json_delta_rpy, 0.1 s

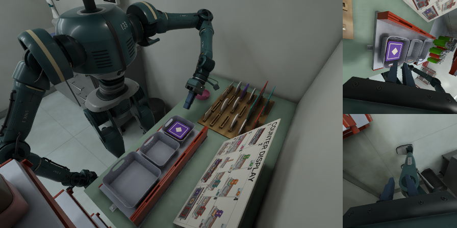R 114 -315 565, -7 41 -91, -100 2 8, 30. L 365 152 975, 6 -70 -71, 6 -71 70, 14. Base. Camera 715 -307 1509, -50 50 -71, 73 68 -3

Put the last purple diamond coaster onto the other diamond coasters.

{"left": {"position": {"x": 3.2, "y": 12.0, "z": -0.5}, "rotation": {"roll": 0.9, "pitch": -0.7, "yaw": -2.5}, "grip": 0.22}}
